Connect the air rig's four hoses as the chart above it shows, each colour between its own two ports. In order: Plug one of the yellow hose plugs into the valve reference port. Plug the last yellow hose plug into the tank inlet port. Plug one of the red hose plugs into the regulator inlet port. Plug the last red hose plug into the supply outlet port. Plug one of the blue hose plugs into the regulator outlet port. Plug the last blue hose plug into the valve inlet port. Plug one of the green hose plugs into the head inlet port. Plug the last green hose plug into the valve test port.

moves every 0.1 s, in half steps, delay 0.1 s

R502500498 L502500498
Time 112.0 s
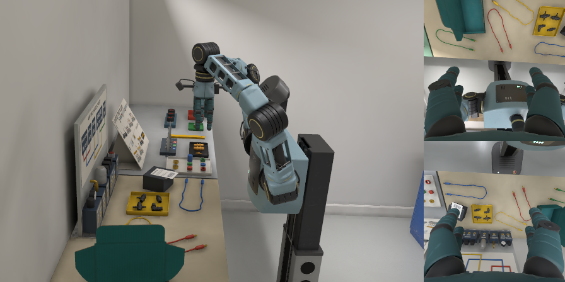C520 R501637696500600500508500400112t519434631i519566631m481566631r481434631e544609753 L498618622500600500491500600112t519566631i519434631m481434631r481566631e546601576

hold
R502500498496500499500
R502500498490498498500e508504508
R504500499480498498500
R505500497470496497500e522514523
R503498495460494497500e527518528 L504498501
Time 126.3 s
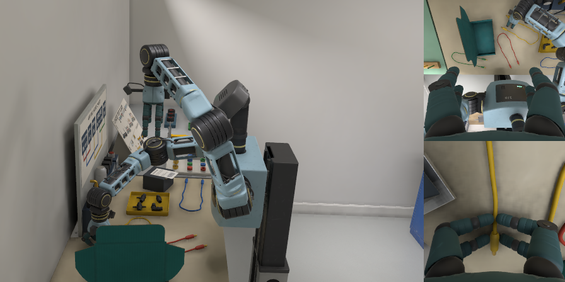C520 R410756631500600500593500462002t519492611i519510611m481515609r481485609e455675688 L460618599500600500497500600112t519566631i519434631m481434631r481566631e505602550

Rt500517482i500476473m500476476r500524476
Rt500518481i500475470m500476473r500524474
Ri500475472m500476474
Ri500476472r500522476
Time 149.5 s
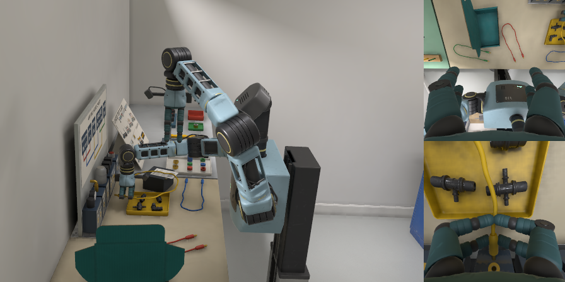C520 R422745712501600500504500400000t519493608i519506608m481510607r481487607e497684729 L477618591500600500497500600112t519566631i519434631m481434631r481566631e523601542

hold
hold
R492496498501500494500
R482492498501500488500
R472490496501500486500
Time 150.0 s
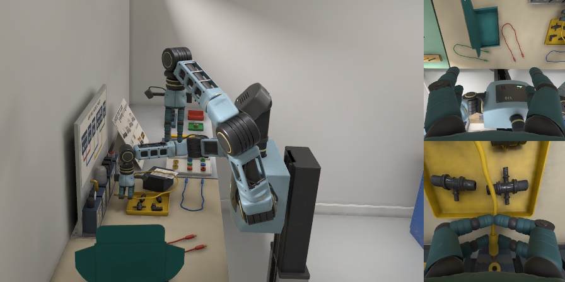C520 R421745712502600500503500400000t519493608i519506608m481510607r481487607e496684728 L477618591500600500497500600112t519566631i519434631m481434631r481566631e523601542

R470490496501500488500
R475492494502500492500
R482494496
R486496497
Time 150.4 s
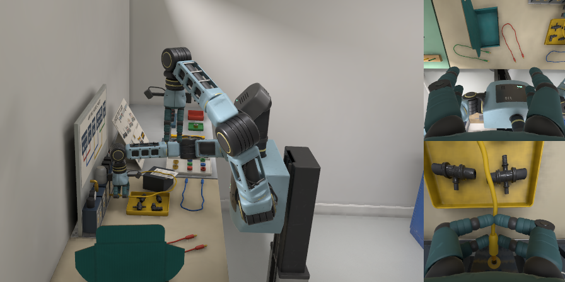C520 R417744712509600500503500400000t519493608i519506608m481510607r481487607e489683721 L477618591500600500497500600112t519566631i519434631m481434631r481566631e523601542

R486498499
R484498499
R482498496
hold
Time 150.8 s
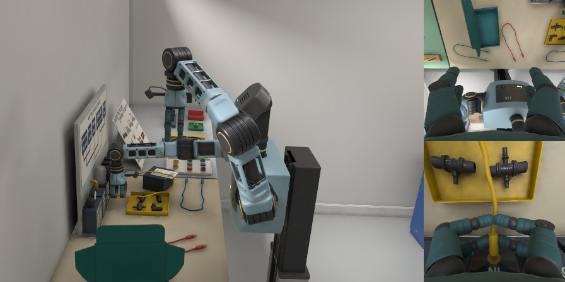C520 R415744712509600501504500400000t519493608i519506608m481510607r481487607e486683717 L478618591500600500497500600112t519566631i519434631m481434631r481566631e523601542

hold
hold
hold
hold
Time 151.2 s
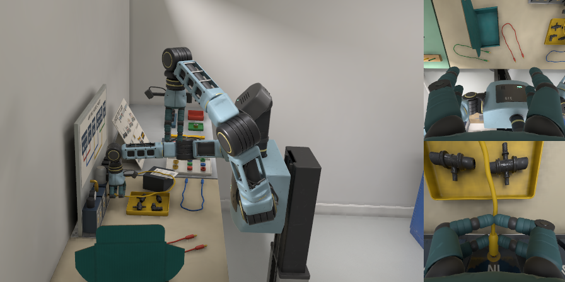C520 R413744712509600501504501400000t519493608i519506608m481510607r481487607e484683715 L478618591500600500497500600112t519566631i519434631m481434631r481566631e522601542

R490498498
R484498499
R478498497
R474498496r500523476
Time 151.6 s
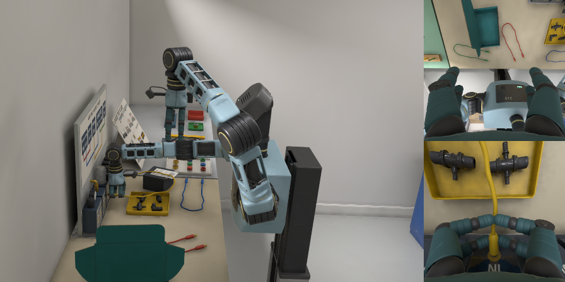C520 R413744712509600501503501400000t519493608i519506608m481510607r481487607e484682714 L478618591500600500497500600112t519566631i519434631m481434631r481566631e522601542

R470498497
R468498497
R474500498
hold
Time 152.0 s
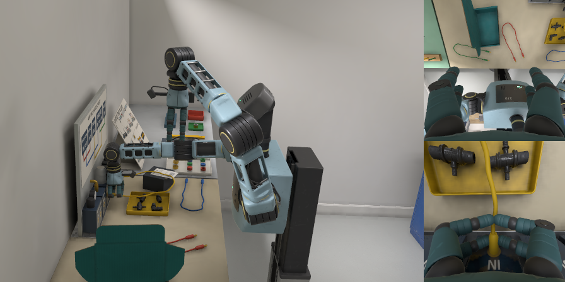C520 R411744712509600501503501400000t519493608i519506608m481510607r481487607e481681710 L479618591499600500497500600112t519566631i519434631m481434631r481566631e522601542

R490500500
R500500498
R506500499
R507500497
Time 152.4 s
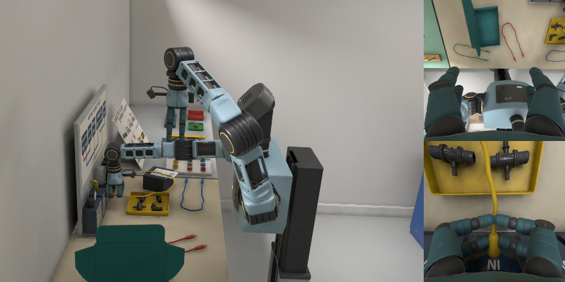C520 R411744712508600501504501400000t519493608i519506608m481510607r481487607e482682711 L478618591500600500497500600112t519566631i519434631m481434631r481566631e522601542

R507500497
hold
hold
hold
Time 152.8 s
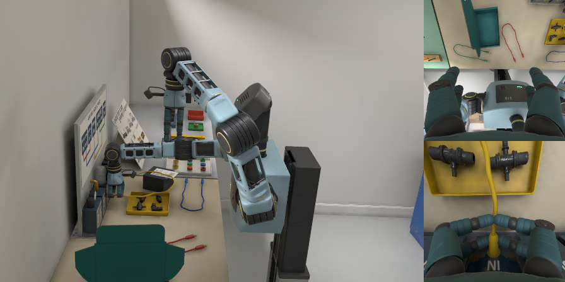C520 R412744712509600501503501400000t519493608i519506608m481510607r481487607e483682714 L477618591500600500497500600112t519566631i519434631m481434631r481566631e522601542

hold
Rt500514486i500479477m500479479r500522479
Rt500505494i500490489m500489490r500513490
Rt500493500i500506499m500502499r500500499
Rt500489501i500512501m500508501r500495501
Rt500489502i500513502m500508502r500495502
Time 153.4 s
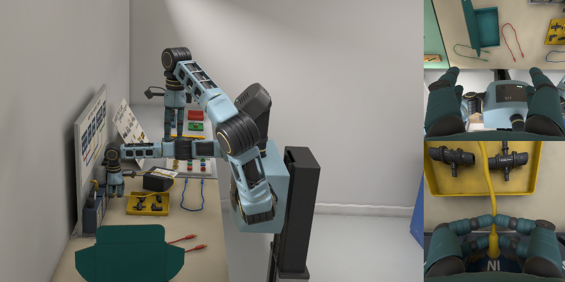C520 R412744712509600501503501400000t519492607i519507608m481511607r481486608e484682714 L477618591500600500497500600112t519566631i519434631m481434631r481566631e523601542

Ri500509502m500508502r500495502
R502498498t500498501i500504501m500503501r500497501
Ri500501500r500499500
Rt500501500m500499500
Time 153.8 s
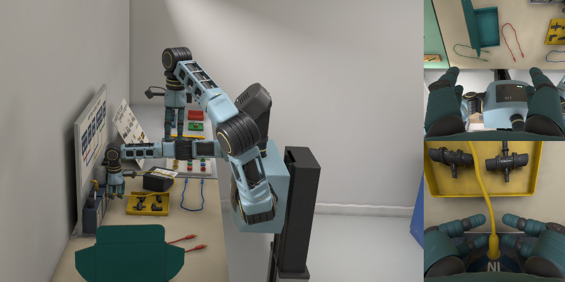C520 R412744712509600501503501400022t519481609i519519609m481520609r481481609e484682714 L477618591500600500497500600112t519566631i519434631m481434631r481566631e523601542

Rr500501500
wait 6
R509480498
R519460498500502500500
R537436498500510500500e530482550
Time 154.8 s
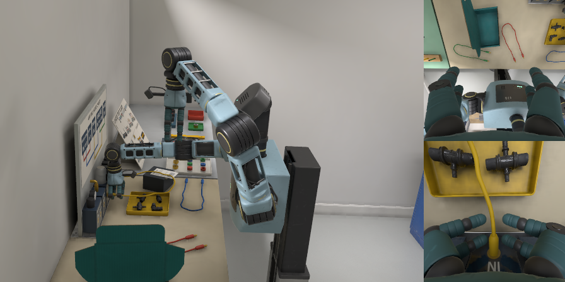C520 R412743712509600501503501400021t519481609i519519609m481519609r481482609e484682715 L477618591500600500497500600112t519566631i519434631m481434631r481566631e523601542

R558424496500522500500
R580434479500546502500
R595452459500568502500t500497500i500503500m500503500r500497500
R599474440500584502500
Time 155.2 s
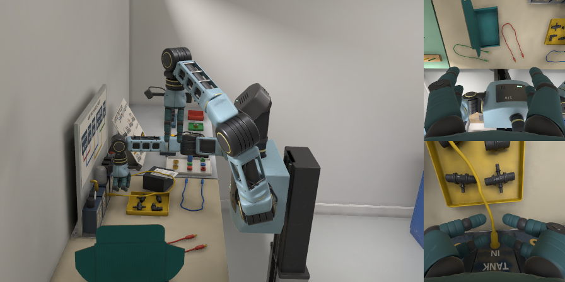C520 R419733711508600500492501400021t519482609i519519609m481519609r481482609e491680725 L477618591500600500497500600112t519566631i519434631m481434631r481566631e523601542

R597490429498592500500i500502500m500502500
R595500423498596500500
R593504420498596500500
R591506420500596500500
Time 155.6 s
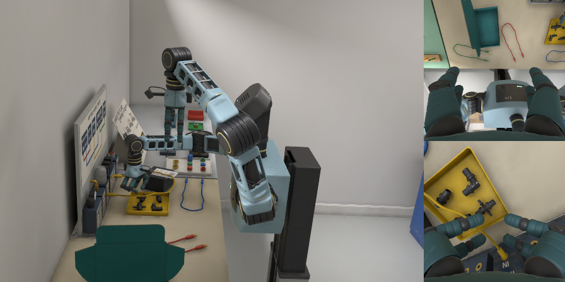C520 R435730701505600497446500416026t519479609i519521609m481521609r481479609e501681734 L477618591500600500497500600112t519566631i519434631m481434631r481566631e523601542

R591506420500596500500e533498519
R591506420500596500500
R594506418500596500500
R594506416500594500500
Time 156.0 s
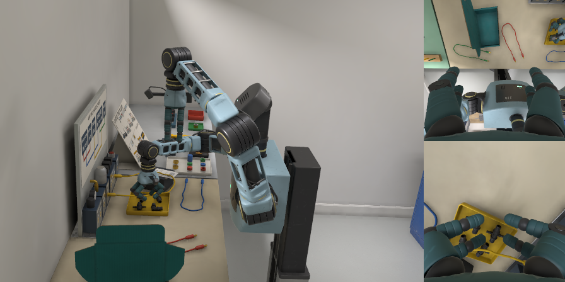C520 R447731689502600496414500449026t519479609i519521609m481521609r481479609e508681738 L477618591500600500497500600112t519566631i519434631m481434631r481566631e523601542

R594506418502594498500
R592508418502596498500
R591510420502596498500
R589512421502596498500
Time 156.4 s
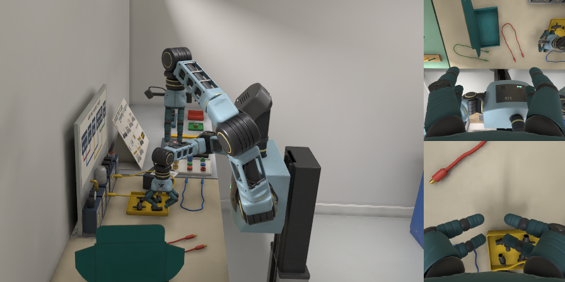C520 R462732676499600497400499500026t519479609i519521609m481521609r481479609e509683738 L477618591500600500497500600112t519566631i519434631m481434631r481566631e522601542

R586512425500594498500
R584516426500590498500e473544463
R581522428500584498500
R571534438500574498500
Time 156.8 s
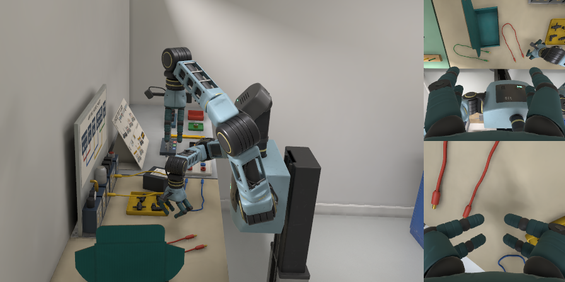C520 R476734664499600499414499552026t519479609i519521609m481521609r481479609e506690733 L477618591500600500497500600112t519566631i519434631m481434631r481566631e522601542

R556544451500562498500
R537548469500542498500
R520546484500524498500
R510532494
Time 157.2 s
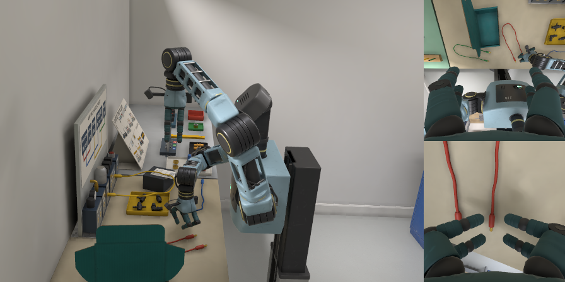C520 R488741653500600500444500583026t519479609i519521609m481521609r481479609e504698727 L477618591500600500497500600112t519566631i519434631m481434631r481566631e522601542

hold
hold
hold
hold
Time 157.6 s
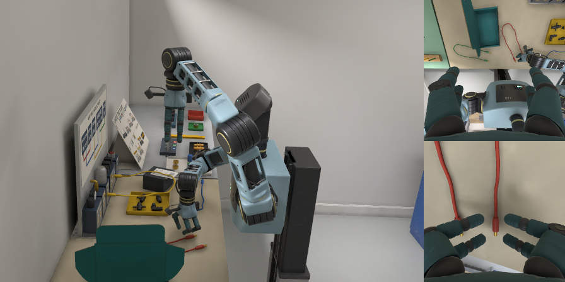C520 R489745653500600500448500585026t519479609i519521609m481521609r481479609e505700726 L477618591500600500497500600112t519566631i519434631m481434631r481566631e522601542

hold
hold
hold
R500500500
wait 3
R500514500500502500500
R498530502
R498544502
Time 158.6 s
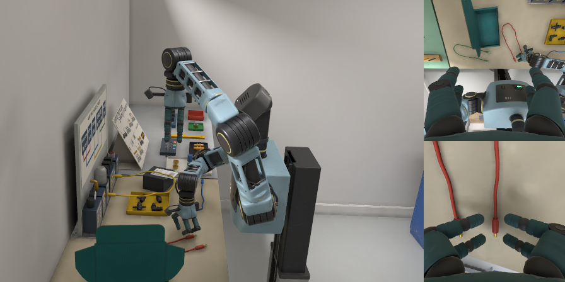C520 R488746653500600500448500585026t519479609i519521609m481521609r481479609e505700727 L477618591500600500497500600112t519566631i519434631m481434631r481566631e522601542

R498548502500502502500t500505500i500495500m500495500r500505500
R498544500
R500536500t500505500i500495500m500495500r500505500
R502522500t500505500i500495500m500495500r500505500
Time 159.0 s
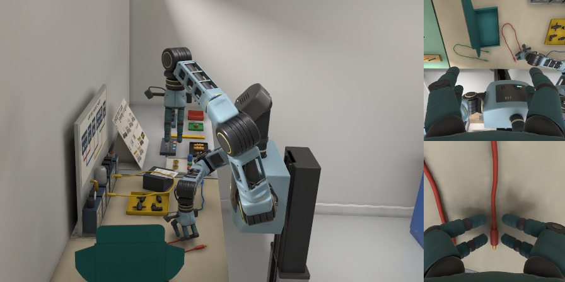C520 R488753653500600500449500586020t519482609i519518609m481518609r481482609e507701727 L477618591500600500497500600112t519566631i519434631m481434631r481566631e522601542

R502510498t500505500i500495500m500495500r500505500
Rt500505500i500495500m500495500r500505500
Rt500505500i500495500m500501500r500500499
Rt500505500i500495500m500501500r500499500
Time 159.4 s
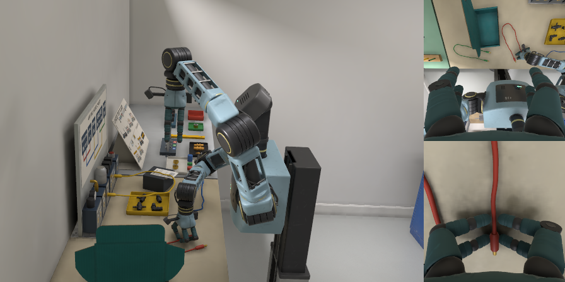C520 R488756653500600500449500586007t519489609i519512609m481514609r481486609e508702727 L477618591500600500497500600112t519566631i519434631m481434631r481566631e522601542

Rt500505500i500495500
Rt500505500i500495500
Rt500504497i500494496m500494497r500506497
Rt500511490i500483485m500483487r500517487
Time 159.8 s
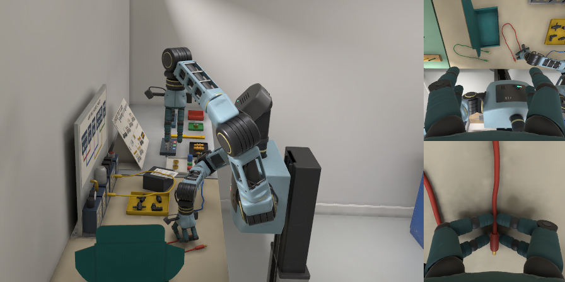C520 R488756653499600500449500586002t519492611i519510610m481515609r481485609e508702727 L477618591500600500497500600112t519566631i519434631m481434631r481566631e522601542

Rt500517482i500476473m500476476r500524476
Rt500518480i500475470m500476473r500524473
R502500500t500518481i500476471m500476474r500523475
Ri500476472
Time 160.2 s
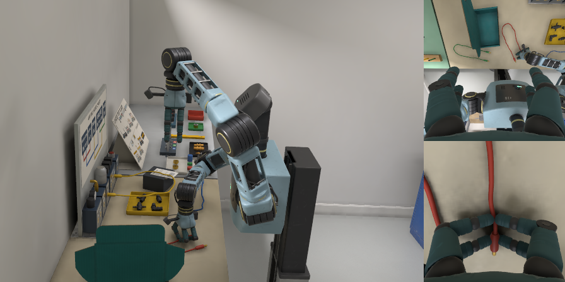C520 R487756653500600500449500586000t519492609i519508609m481512608r481489607e508702727 L477618591500600500497500600112t519566631i519434631m481434631r481566631e522601542

hold
R502490500500498500500
R500470500500496500500
R494446501500482500500
R485426501500460500500
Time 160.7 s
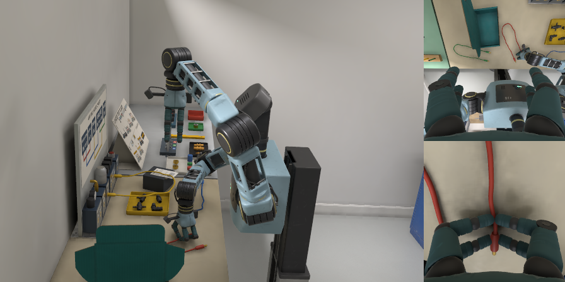C520 R487754653500600500448500585000t519492609i519508609m481512608r481489607e507702727 L477618591500600500497500600112t519566631i519434631m481434631r481566631e522601542

R471418502500436500500e461460500
R459416501500416500500
R446422504500406500500
R439426505500400500500
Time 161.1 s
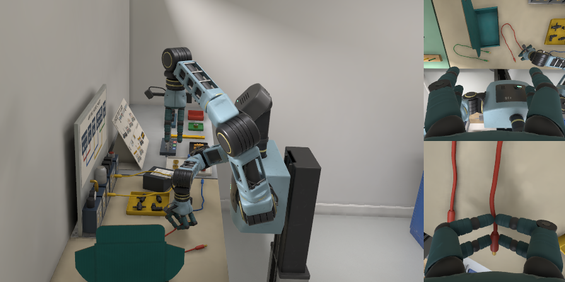C520 R482741653500600500421500561000t519492609i519508609m481512608r481489607e502696727 L477618591500600500497500600112t519566631i519434631m481434631r481566631e522601542

R433434506500398500500
R427440504500398500500
R421452505500398500500
R417466506500398500500
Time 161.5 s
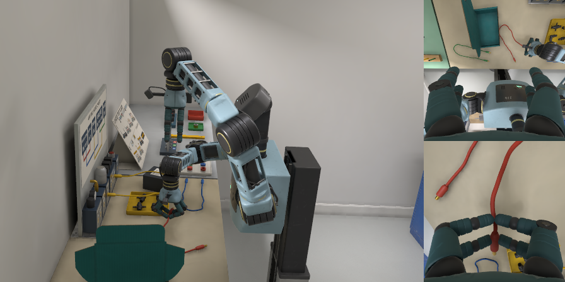C520 R471730654500600500400500508000t519492609i519508608m481512608r481489607e496690726 L477618591500600500497500600112t519566631i519434631m481434631r481566631e523601542

R413480505500398502500
R408490506500398502500
R408500508500398502500
R408508508500398502500
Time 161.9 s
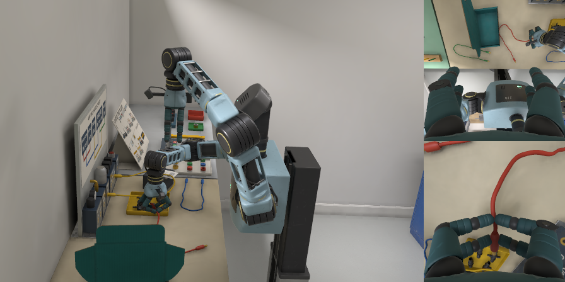C520 R456727656501600500412500453000t519493609i519508608m481512608r481489607e491686723 L477618591500600500497500600112t519566631i519434631m481434631r481566631e523601542

R410516509500398502500e473484474
R412522507502398502500
R415530506501400504500t500517482
R421538505499402504500
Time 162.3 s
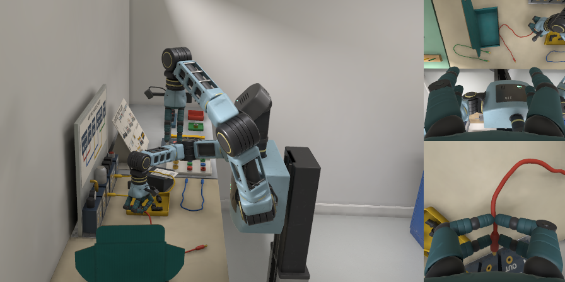C520 R441729657501600500452500412000t519493609i519508608m481512608r481489607e487684718 L477618591500600500497500600112t519566631i519434631m481434631r481566631e523601542

R429548505500414502500
R440556503500430502500
R451558501502452502500
R459552501501472504500
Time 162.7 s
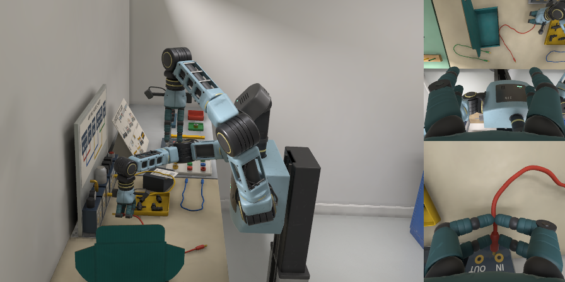C520 R429737658501600500497500400000t519493609i519508608m481512608r481489607e483684712 L477618591500600500497500600112t519566631i519434631m481434631r481566631e523601542

R471538500
R484520499500494502500
hold
hold
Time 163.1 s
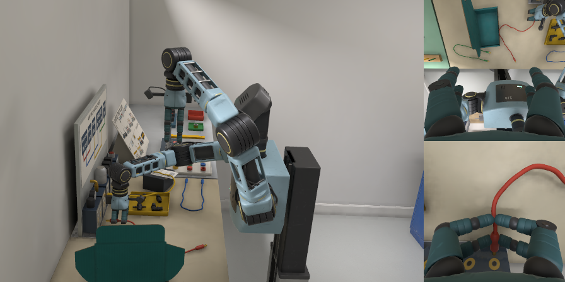C520 R424743658500600500506500400000t519493609i519508608m481512608r481489607e482686708 L477618591500600500497500600112t519566631i519434631m481434631r481566631e523601542

hold
Ri500477473
R500500500
R490498500
R480498498
R472496498
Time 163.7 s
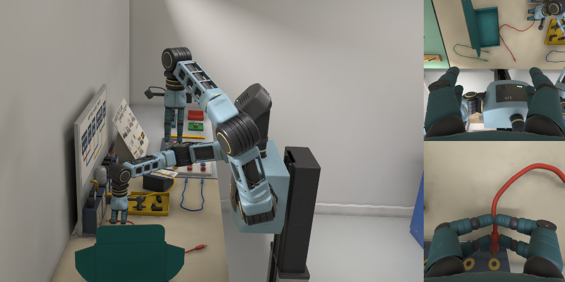C520 R423743658500600500506500400000t519493609i519508608m481512608r481489607e481686708 L477618591500600500497500600112t519566631i519434631m481434631r481566631e523601542

R470498497
R476498499
R480498500
R484498499
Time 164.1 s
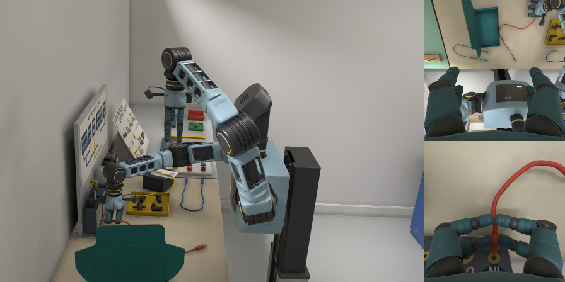C520 R419743657501600500506500400000t519493609i519508608m481512608r481489607e479685704 L477618591500600500497500600112t519566631i519434631m481434631r481566631e523601542

R484498500
R484500499
R482500498
R480500500
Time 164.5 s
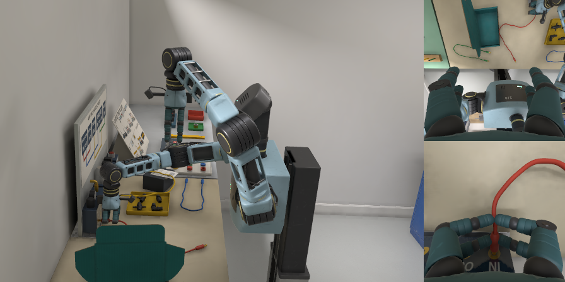C520 R416743657500600500506500400000t519493609i519508608m481512608r481489607e478685701 L478618591500600500497500600112t519566631i519434631m481434631r481566631e523601542

R478500499
R478500499
R475500501
R471500500
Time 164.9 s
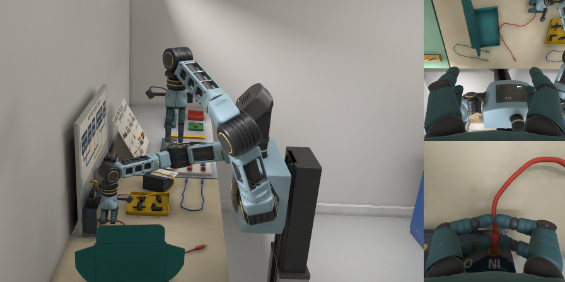C520 R414743657500600500506500400000t519493609i519508608m481512608r481489607e477684699 L478618591500600500497500600112t519566631i519434631m481434631r481566631e522601542

R469502499500500500500
R476502499
hold
R488500499
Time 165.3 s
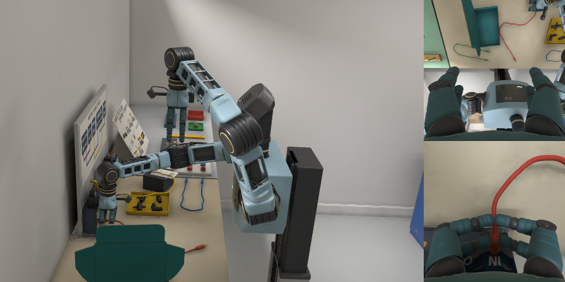C520 R412743657499600500506500400000t519493609i519508608m481512608r481489607e477684697 L479618591499600500497500600112t519566631i519434631m481434631r481566631e522601543

R500500500
R506500501
R508500500
hold
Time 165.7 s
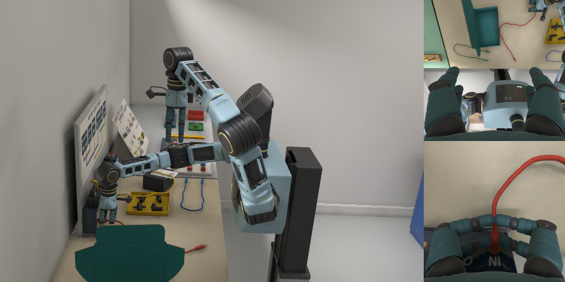C520 R413743657499600500506500400000t519493609i519508608m481512608r481489607e477684699 L478618591500600500497500600112t519566631i519434631m481434631r481566631e522601542

R506500499
hold
hold
hold
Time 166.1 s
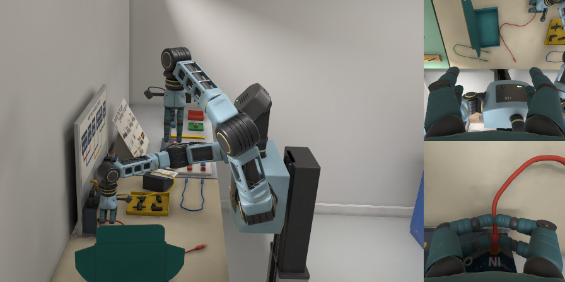C520 R413743657499600500506500400000t519493609i519508608m481512608r481489607e477685700 L477618591500600500497500600112t519566631i519434631m481434631r481566631e522601542

Rt500515485i500479477m500478478r500521479
Rt500506492i500489489m500487489r500512490
Rt500494499i500504499m500501499r500498500
Rt500489501i500511501m500506501r500493502
Rt500489502i500513502m500507501r500492502
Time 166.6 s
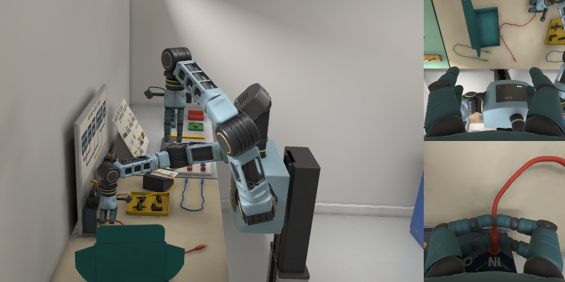C520 R413743657500600500506500400004t519490607i519509607m481513608r481487608e477684700 L477618591500600500497500600112t519566631i519434631m481434631r481566631e523601542

R504500501i500511502m500507502r500493502
Rt500498501i500504501m500503501r500497501
Ri500499500
Rt500501500i500498500m500499500r500501500
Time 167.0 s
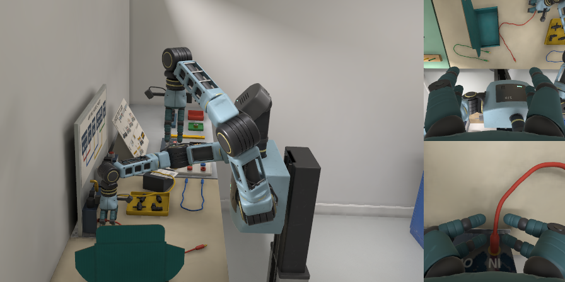C520 R413743657500600500506500400023t519481609i519520609m481519609r481480609e477685699 L477618591500600500497500600112t519566631i519434631m481434631r481566631e523601542

hold
hold
R508480500
R518458500500502500500e500484516
R539434498500514500500e506476536
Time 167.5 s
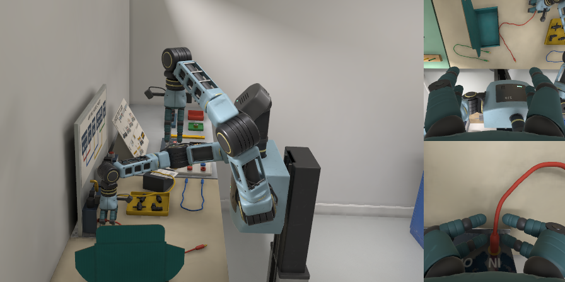C520 R413743657500600500506500400021t519482609i519519609m481519609r481481609e477684700 L477618591500600500497500600112t519566631i519434631m481434631r481566631e523601542

R564424498500528500500
R588436493500554500500
R606456484500578498500t500497500i500503500m500503500r500497500
R614480476500594498500
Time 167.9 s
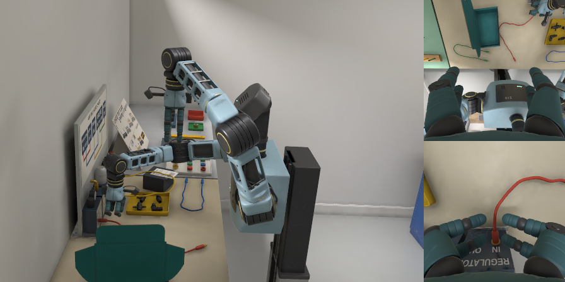C520 R422732657499600500492500400021t519482609i519519609m481519609r481481609e480681707 L477618591500600500497500600112t519566631i519434631m481434631r481566631e523601542

R615494472500600498500
R613504470500602498500
R613508470498604498500
R616508466498604498500e521526515
